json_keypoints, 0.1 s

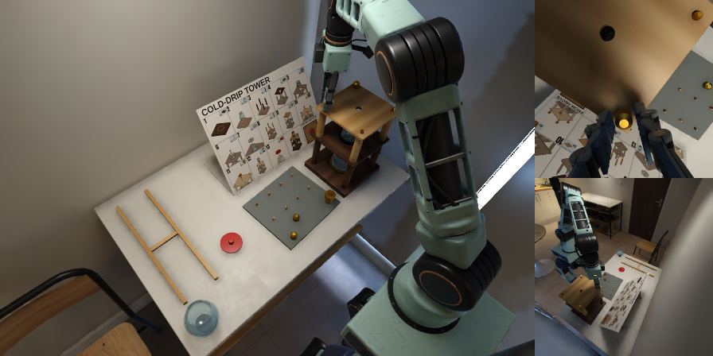R 522 -224 295, 1 -1 -100, -75 66 -1, 27. Base. Camera 79 401 914, 45 -41 -80, -67 -75 1
{"arm": {"points": [521.0, -223.2, 415.1, 539.2, -239.4, 295.3, 504.2, -208.7, 294.9]}, "base": [0.0, 0.0, 0.000]}

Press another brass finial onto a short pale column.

{"arm": {"points": [521.0, -223.1, 427.1, 539.3, -239.4, 307.3, 504.2, -208.7, 306.8]}, "base": [-0.1, 0.2, -0.001]}
